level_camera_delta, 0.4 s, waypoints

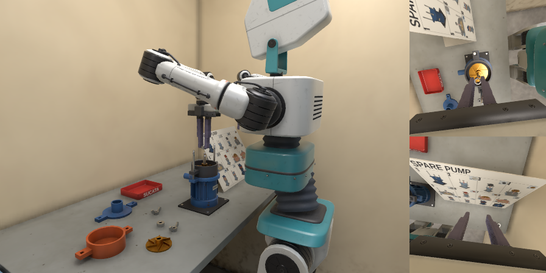R 198 167 1362, 0 100 0, 52 0 85, 50. L -2 203 1039, 0 100 0, 84 0 -54, 19. Base. Camera 457, 0 16 99, 100 -1 0

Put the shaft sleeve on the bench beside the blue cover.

R500500500500500500500 L447494495500500500481 B500500500
